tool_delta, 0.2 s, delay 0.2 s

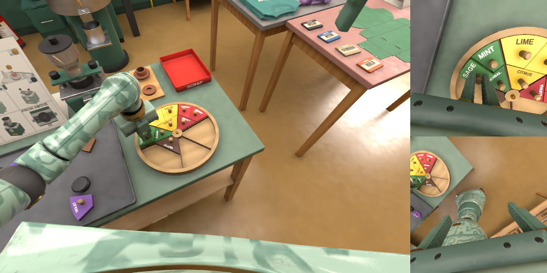R 220 112 224, 0 100 0, 100 0 -7, 110. L -197 542 341, 2 100 1, 78 -2 63, 13. Base. Camera 1397, 0 85 53, 100 0 0

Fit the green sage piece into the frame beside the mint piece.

L500500508500500500487 B500500500
